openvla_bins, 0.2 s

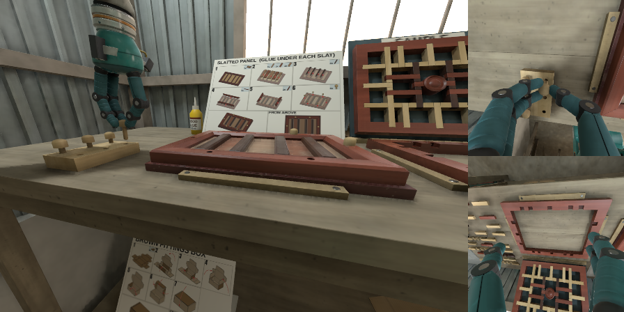R 428 -127 51, 24 83 51, -95 9 30, 126, tips 0 -75 146, 12 74 147, -12 74 147. L -225 -74 320, -14 93 33, 96 21 -20, 8, tips 0 12 145, 12 -12 146, -12 -12 147. Base. Head 14 17. Camera 96, 0 -96 -30

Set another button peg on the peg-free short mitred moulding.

128 128 128 128 128 128 255 128 128 128 128 128 128 128 128 128 153 107 125 128 127 128 0 128 128 128 128 128 128 128 128 128 128 128 128 128 128
